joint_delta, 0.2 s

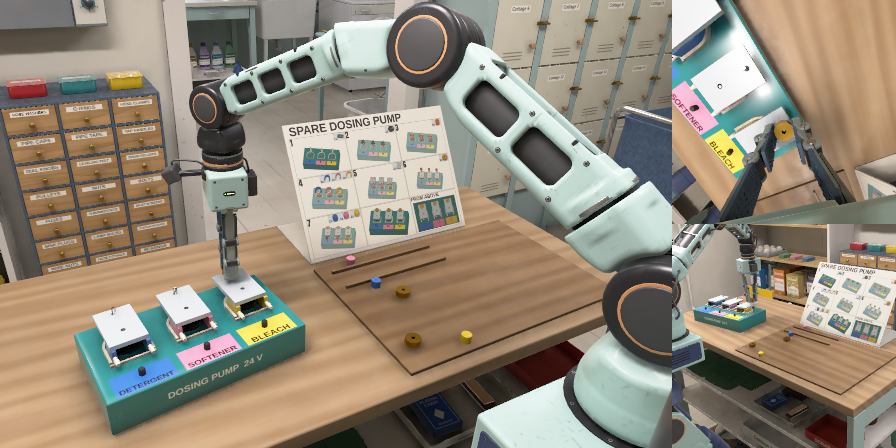R joints -17 53 17 64 -15 65 -48, 601 278 121, 0 1 -100, 99 -14 0, 26. Torso joints 344. Base. Camera -208 512 635, 78 -43 -46, -47 -88 3

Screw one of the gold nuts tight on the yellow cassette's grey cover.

R478497455497538495759490 B500500500
